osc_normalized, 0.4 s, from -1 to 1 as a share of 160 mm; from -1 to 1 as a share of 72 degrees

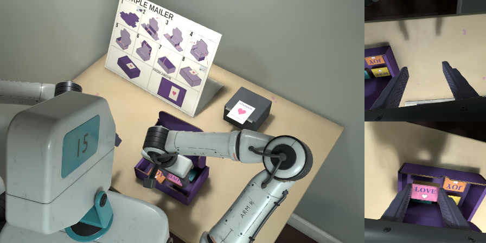R 346 -97 71, 23 -7 -97, 26 96 -1, 55. L 388 131 132, 30 -8 -95, 26 97 0, 72. Base. Camera -219 -304 1087, 59 19 -78, 29 -96 -1

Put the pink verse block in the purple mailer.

[0.001, 0.002, -0.249, 0.000, 0.000, 0.000, 0.30, 0.000, 0.000, 0.000, 0.000, 0.000, 0.000, -0.12, 0.000, 0.000, 0.000]
